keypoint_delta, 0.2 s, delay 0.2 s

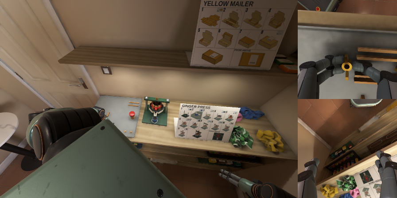R 447 669 19, 17 97 19, -75 0 66, 126, tips 0 -75 146, 12 74 147, -12 74 147. L -361 837 418, 2 100 0, -99 2 10, 11, tips 0 16 129, 12 -12 130, -12 -12 131. Base. Head 41 48. Camera 1705, 0 74 67, 100 0 0

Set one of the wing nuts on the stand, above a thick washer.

R500500500 L516473502510500497488500504t500491495i500507496m500509495 B500500500 E499500
